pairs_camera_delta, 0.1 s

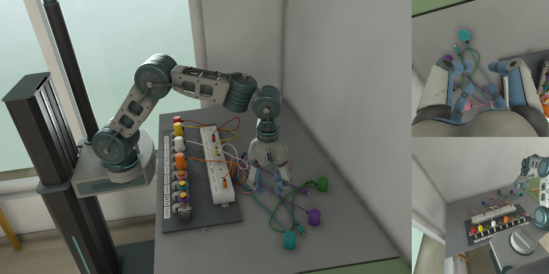R 182 135 954, 11 85 52, -63 -35 69, 54, tips 0 -37 158, 36 0 158, 0 37 158, -36 0 157. Base. Camera 782, -10 -85 -52

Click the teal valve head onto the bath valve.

position x=+30 y=+43 z=-34 rotation rx=-1.5 ry=-9.0 rz=-4.9 grip=+1 thumb thumb_x=+0 thumb_y=+0 thumb_z=+0 index index_x=-1 index_y=+0 index_z=-1 middle middle_x=+0 middle_y=+1 middle_z=+0 ring ring_x=+0 ring_y=+0 ring_z=+0 | base forward=+0 left=+0 turn_left=+0.0
